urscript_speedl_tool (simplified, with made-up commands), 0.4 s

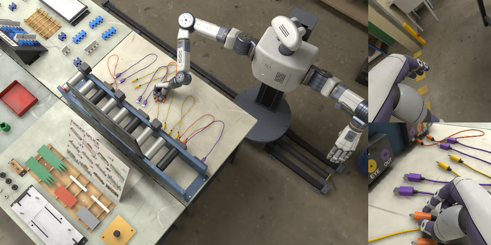R -220 1867 922, -34 79 -50, -82 0 57, 1, tips 17 36 124, 19 59 126, 6 44 70, -10 40 62, -21 39 55. L 604 1463 476, 0 100 0, 52 0 85, 96, tips 15 12 123, 21 -106 124, 4 -106 125, -13 -107 122, -28 -104 102. Base. Camera 1880, -3 93 38, 100 3 0

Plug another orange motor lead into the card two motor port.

right: speedl(in_tool([0.040, 0.002, -0.027, -0.01, 0.00, 0.02]), a=5)
right: rq_move(254)
right: set_thumb([0.000, -0.009, 0.005])
right: set_index([-0.001, 0.005, 0.003])
right: set_middle([0.000, 0.000, -0.009])
right: set_ring([0.000, 0.001, -0.008])
right: set_little([-0.001, 0.000, -0.005])
left: speedl(in_tool([0.000, 0.000, 0.000, 0.00, 0.00, 0.00]), a=5)
left: rq_move(0)
left: set_thumb([0.000, 0.000, 0.000])
left: set_index([0.000, 0.000, 0.000])
left: set_middle([0.000, 0.000, 0.000])
left: set_ring([0.000, 0.000, 0.000])
left: set_little([0.000, 0.000, 0.000])
set_base([0.000, 0.000, 0.000])
